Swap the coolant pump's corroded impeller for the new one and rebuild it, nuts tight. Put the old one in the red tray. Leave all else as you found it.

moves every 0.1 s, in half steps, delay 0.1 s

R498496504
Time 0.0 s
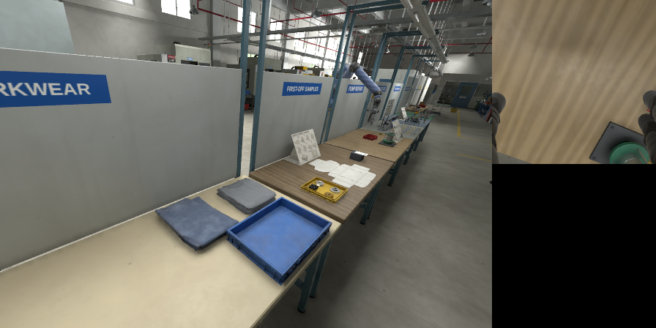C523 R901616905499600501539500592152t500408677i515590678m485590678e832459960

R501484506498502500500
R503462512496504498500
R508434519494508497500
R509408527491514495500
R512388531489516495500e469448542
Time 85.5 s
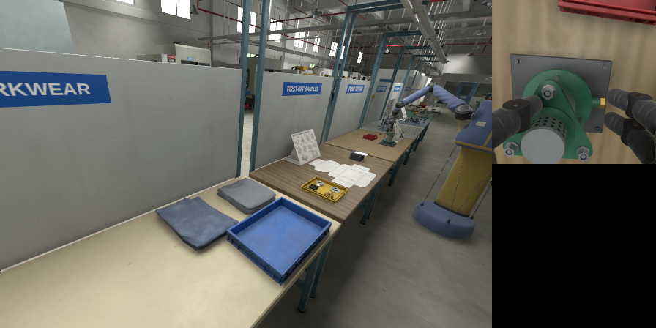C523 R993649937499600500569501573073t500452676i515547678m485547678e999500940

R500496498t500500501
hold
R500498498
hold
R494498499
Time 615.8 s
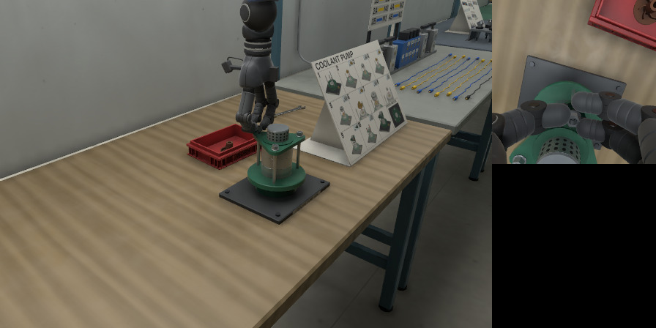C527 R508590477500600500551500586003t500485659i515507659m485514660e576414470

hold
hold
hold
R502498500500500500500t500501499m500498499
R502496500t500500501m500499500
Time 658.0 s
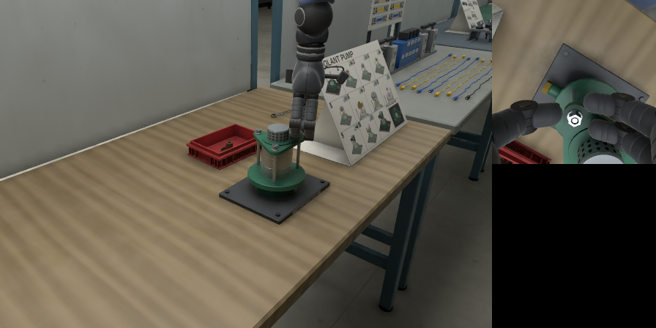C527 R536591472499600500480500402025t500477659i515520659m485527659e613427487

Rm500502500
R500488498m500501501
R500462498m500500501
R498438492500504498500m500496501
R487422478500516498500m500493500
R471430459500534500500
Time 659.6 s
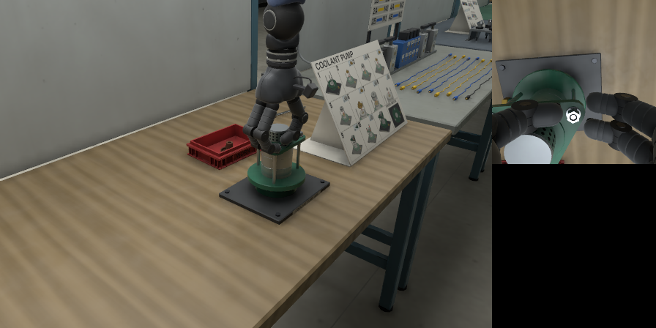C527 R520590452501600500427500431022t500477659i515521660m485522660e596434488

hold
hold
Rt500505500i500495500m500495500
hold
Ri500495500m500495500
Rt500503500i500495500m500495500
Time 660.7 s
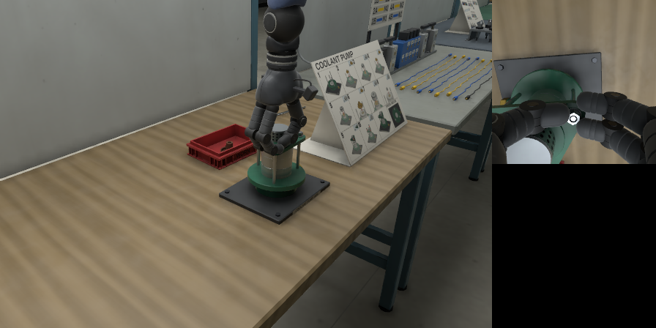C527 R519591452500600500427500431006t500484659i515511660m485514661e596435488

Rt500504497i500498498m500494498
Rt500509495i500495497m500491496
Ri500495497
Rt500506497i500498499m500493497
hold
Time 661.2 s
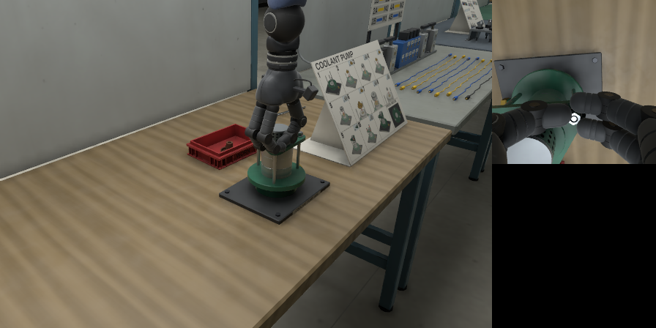C527 R520591452500600500427500431001t500486658i515505657m485514660e596435488

R500498498500512500500
R500498496500542500500e500518510
R498498494500568500500
R498498494498578500500t500507497m500491496
R496498496498580500500t500508496i500498500m500490495
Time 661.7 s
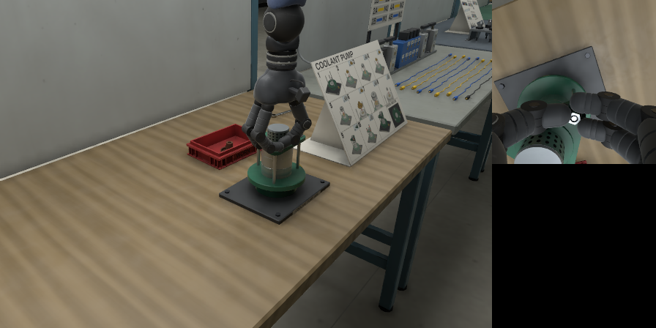C527 R519591451500600500409500459002t500485659i515505657m485515661e596437490

R496498496500580500500t500510495i500497499m500488494
R496500494500580500500t500511493i500496498m500488493
R496500494500580500500t500512493m500487493e498526510
R496498498498580500500t500513492i500497498m500486492
R496498500498580498500
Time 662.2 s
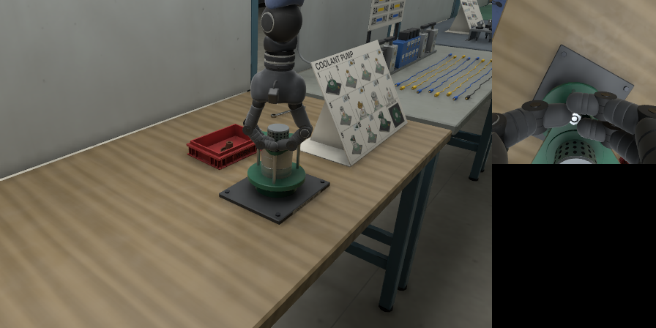C527 R518591451499600500405499530000t500487659i515502656m485514661e597440491

R496500500500568498500i500497499m500484492
R498500500500538500500
Rt500513492
hold
hold
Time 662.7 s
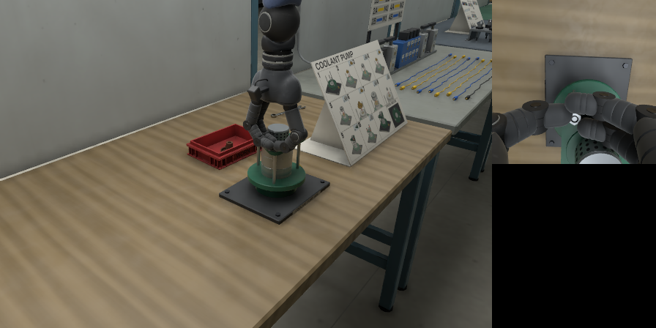C527 R517591451500600500423500564000t500487659i515500656m485515661e598443492

Rt500508495i500499499m500490495
Rt500501499i500499500m500498499
Rt500499500i500501500m500501500
Rt500497500i500503500m500503500
Rt500496500i500504500m500504500
R502498498t500494500i500510501m500507500
Rt500492500i500517503m500510500
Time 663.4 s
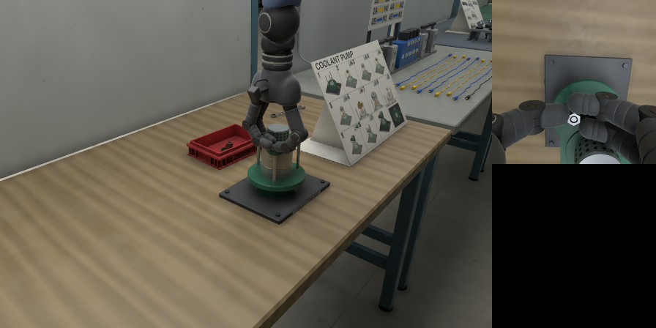C527 R517591451500600500423500564008t500482659i515505656m485519661e598443492

Rt500494500i500515503m500504499
Rt500497500i500510503
Ri500505502
Rm500499500
Rm500499500
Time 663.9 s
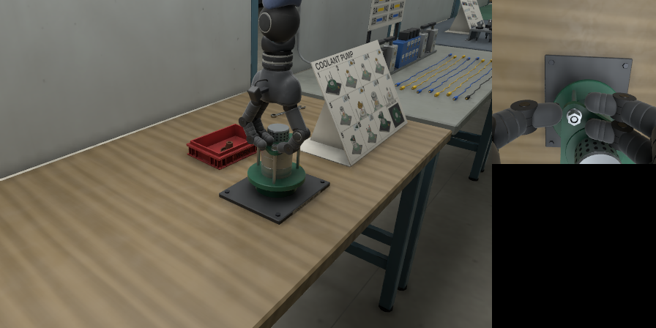C527 R517591451500600500423500564023t500476659i515521660m485523660e598443492

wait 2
R502496498500492500500
R504492496500470500500
R506490496502446500500
R508490496502430500500
R506492498500424500500e496492496
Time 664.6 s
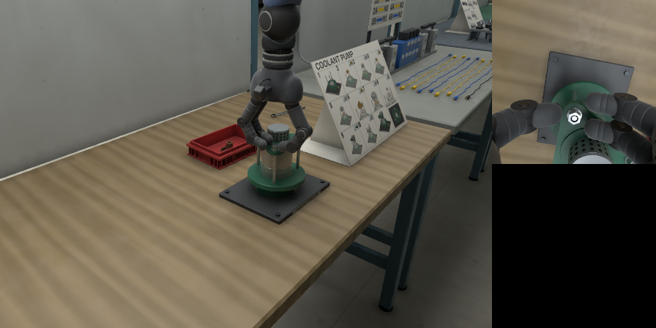C527 R518590451500600500412500547023t500476659i515521660m485522660e598441492

R506494498500420500500e498494498
R506498500500420502500
R508498500502420502500
R506498500502422500500
R506500500500428500500
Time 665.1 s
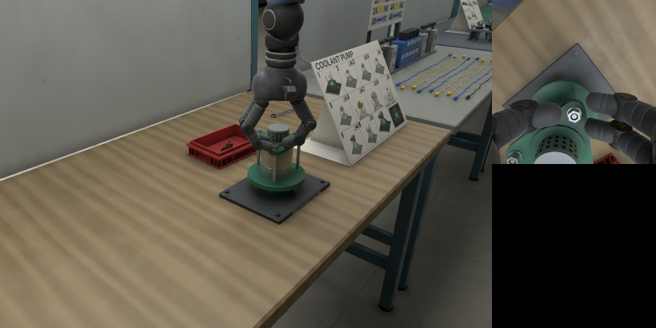C527 R519589451500600500405500470023t500476659i515521660m485522660e597436489

R504502500500438500500
R504504502500452500500
R502504500500468500500
R502502500500484500500
hold
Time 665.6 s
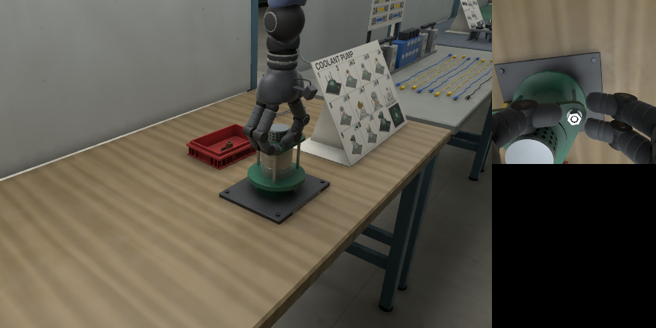C527 R520591452500600500426500433023t500476659i515521660m485522660e596435488

hold
hold
Rt500505500i500495500m500495500
hold
Rt500505500i500495500m500495500
Rt500504500i500495500m500495500
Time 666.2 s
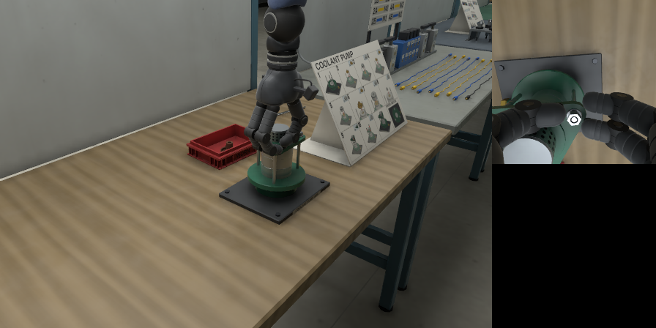C527 R520591452500600500428500431015t500481659i515517660m485518660e596435488

Ri500495500m500495500
Rt500503500i500495500m500495500
Rt500504500i500495500m500499500
Rt500504500i500495500
Rt500501500i500496500
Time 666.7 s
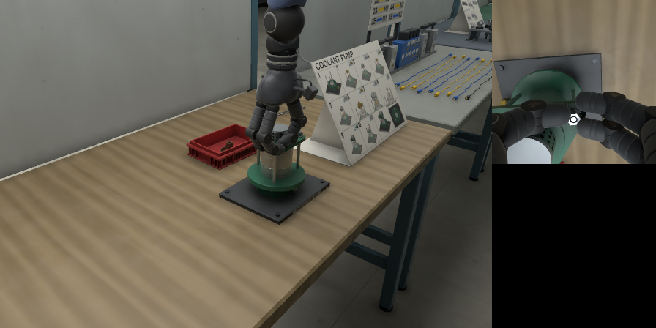C527 R520591452500600500428500431004t500485659i515510660m485514661e596435488

Rt500503497i500498498m500495497
Rt500507494i500495496m500491495
Rt500512491i500492494m500487493
Rt500512492
Rt500513492i500495498m500486493
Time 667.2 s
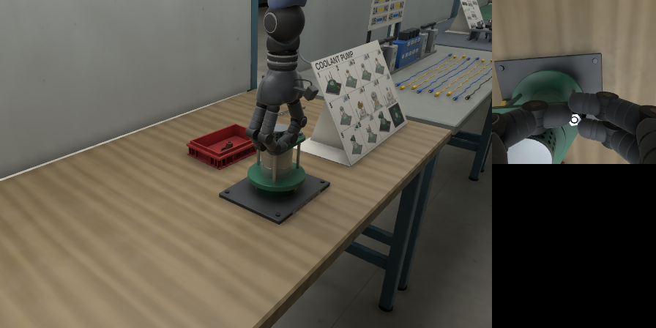C527 R520591452500600500428500431000t500486658i515502656m485515660e596435488

R500496498500512500500m500485493e498514506
R498498496500542500500t500513492
R498498494500568500500t500514492i500497499m500484493
R496498494500578500500
R496498494500580500500
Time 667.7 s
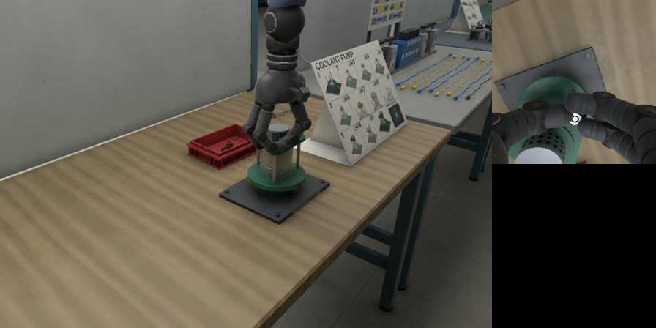C527 R519591451500600500409500459000t500487659i515500656m485515661e597437490

R496500494500582500500m500483491
R496500496500582500500
R494500498498580500500e498526510
R496500500498580500500
R496500502500580500500t500514491i500496498m500482490
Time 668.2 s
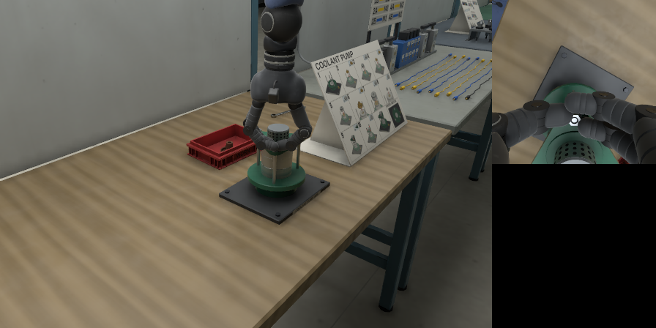C527 R518591451499600500404500529000t500487659i515500656m485515662e597440491

R500500504500570498500
R502500502500540500500
R502500502500514500500
hold
hold
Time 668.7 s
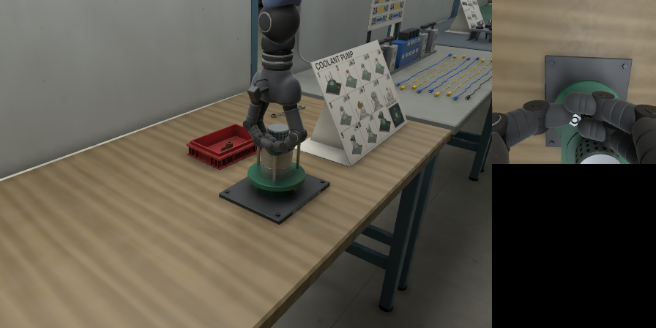C527 R517591451500600500423500564000t500487660i515500656m485515662e597443492

R502498498
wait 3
R502498500t500510494i500497499m500487494
Rt500503498i500499499m500496498
R504500502t500499500i500501500m500501500
Rt500498500i500503500m500503500
Rt500496500i500504500m500504500
Rt500495500i500506500m500505500
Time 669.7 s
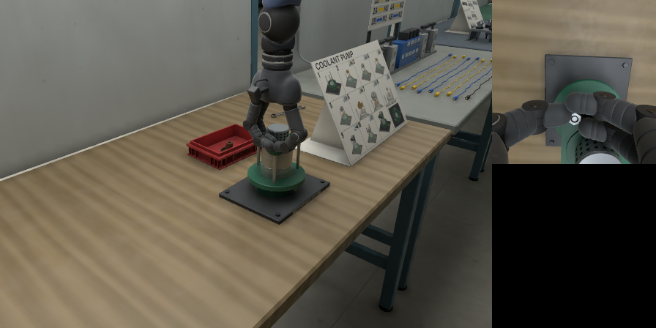C527 R517591451500600500423500564001t500486660i515501657m485516661e598443492

Rt500488501i500517502m500511499
Rt500492499i500517503m500508499
Rt500496499m500506499
Rm500503500
Rt500501500i500503501m500501500
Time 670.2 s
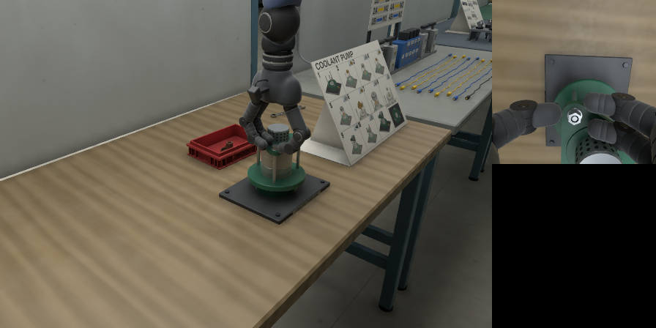C527 R517591451500600500423500564025t500476659i515520659m485526660e598443492

Rt500501500m500498500
R502490498m500497500
R502466498m500497500
R502442498500494500500m500497500
R506430504500474500500
R510436508500452500500
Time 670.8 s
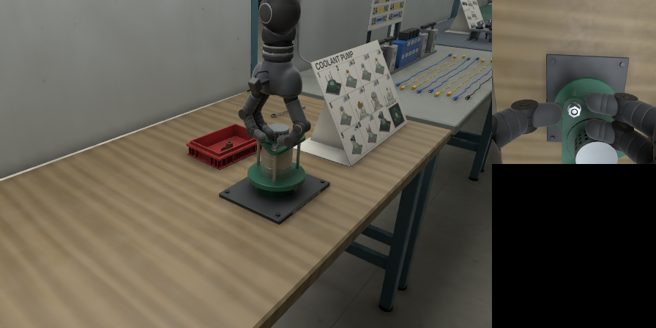C527 R517585451500600500422500563023t500477659i515522660m485523660e601440492

R512456514500434500500
R515478516500422500500
R513492518502418500500e510484494
R515496518502418500500
R515498518500418500500
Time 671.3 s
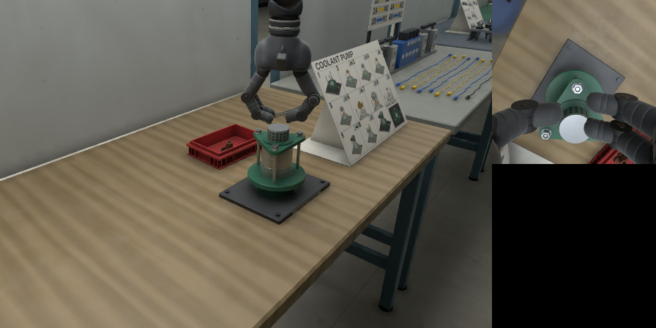C527 R520576455500600500400500508023t500477659i515522660m485522660e607431489

R515498516500418500500
R515498516502418500500
R515496516502418500500
R515496516502418500500
R515498516500416500500e506488494
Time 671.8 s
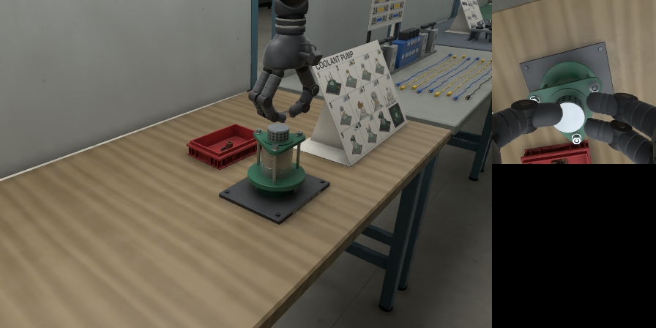C527 R524576460500600500421500438023t500477659i515522660m485522660e609425485

R515498518500416500500
R515498518500418502500
R515496516502418502500
R517496515502418500500
R517498515502418500500
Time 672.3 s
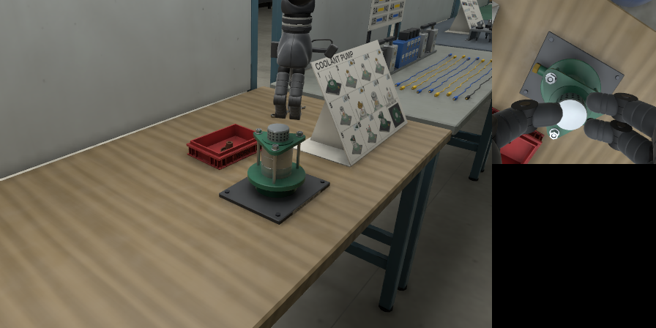C527 R527576465500600500485500401023t500477659i515522660m485522660e612420482

R515498516500418500500
R513498516500418500500
R513498518502418500500e496488494
R515500518502418502500
R517504515502416502500
